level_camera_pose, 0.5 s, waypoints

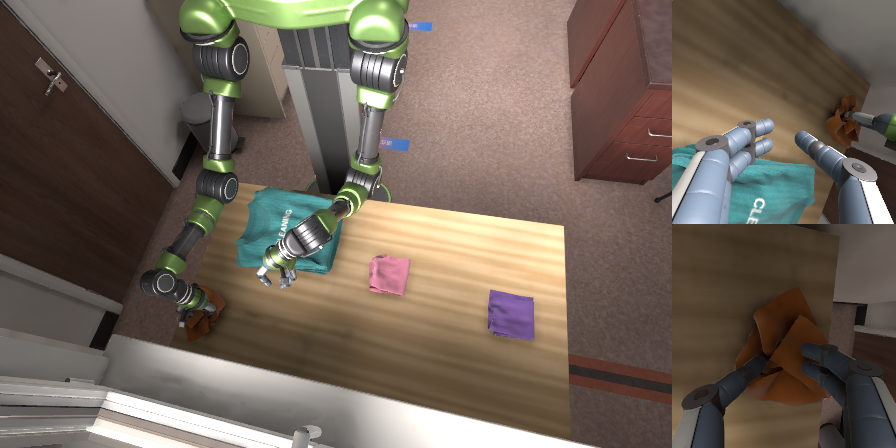R -583 1182 295, -23 97 -9, -97 -23 8, 37, tips 0 -28 145, 12 27 146, -12 26 147. L -301 1060 348, -32 91 -28, -93 -36 -12, 23, tips 0 20 145, 12 -19 147, -12 -19 147. Base. Camera 2022, -10 89 44, 99 11 0
R354795324477597491403477508037t500500500i500500500m500500500 L425765337468591472407464488023t500500500i500500500m500500500 B500500500

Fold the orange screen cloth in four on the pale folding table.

R354798323477597491403477508037m500501500 L425765337468591473408464488023
